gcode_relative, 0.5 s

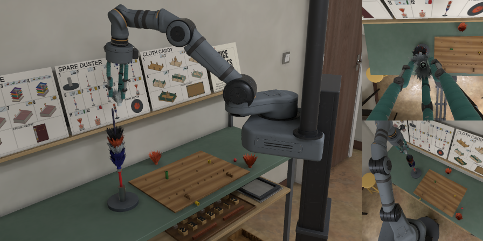R 666 138 514, 19 -5 -98, 29 -95 10, 42. Base. Camera -136 1270 888, 40 -85 -35, -91 -41 -4

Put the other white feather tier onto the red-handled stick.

G91 G1 X2.0 Y13.6 Z2.9 A0.1 B0.0 C0.3 S38.3
